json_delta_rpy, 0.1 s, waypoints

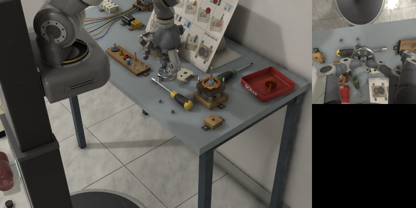R 422 73 117, 0 0 -100, 0 100 0, 14, tips 0 -22 158, 30 105 171, 0 16 160, -30 113 167. Camera -217 -1133 1046, 34 70 -62, 88 -47 -4

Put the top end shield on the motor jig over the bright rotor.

{"arm": {"position": {"x": 30.7, "y": -27.5, "z": 30.0}, "rotation": {"roll": 0.0, "pitch": 0.0, "yaw": -16.0}, "grip": 0.01, "thumb": {"thumb_x": 0.0, "thumb_y": 9.0, "thumb_z": -4.0}, "index": {"index_x": 0.0, "index_y": -7.0, "index_z": 4.0}, "middle": {"middle_x": 0.0, "middle_y": -13.0, "middle_z": -6.0}, "ring": {"ring_x": 0.0, "ring_y": -5.1, "ring_z": 3.2}}}
